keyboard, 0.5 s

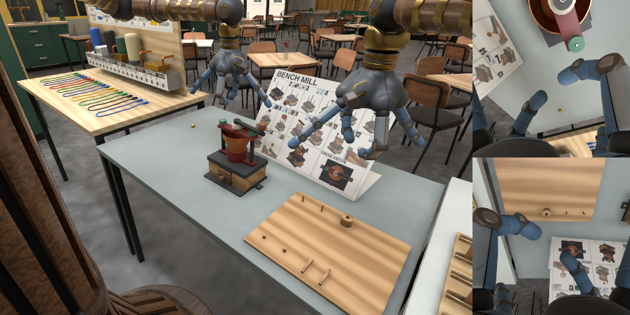R 271 295 523, 0 100 0, -5 0 100, 45, tips 0 -32 163, 146 0 158, 0 32 163, -143 0 160. L -26 315 899, -3 100 3, -38 2 -93, 29, tips 0 26 163, 145 0 158, 0 -22 162, -145 0 158. Base. Camera 1343, 0 52 85, 100 0 0

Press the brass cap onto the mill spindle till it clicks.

L> a56 f41 w94 k1 e13 x1
